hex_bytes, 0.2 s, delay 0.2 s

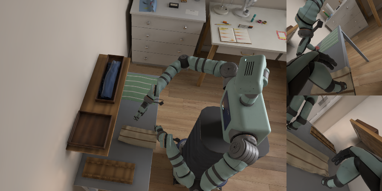R 20 1218 645, -29 93 -22, -57 -35 -74, 46, tips 13 10 105, 17 69 106, 3 69 105. L 142 1229 531, -3 100 7, 28 8 -96, 46, tips 13 -10 104, 18 -69 105, 3 -69 106. Base. Camera 2111, 3 83 55, 100 -4 0

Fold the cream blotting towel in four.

9067767DF75C7AA9406D38008008008008008008008008007D888D80E92B7D06C36D4800800800800800800800800800800800800
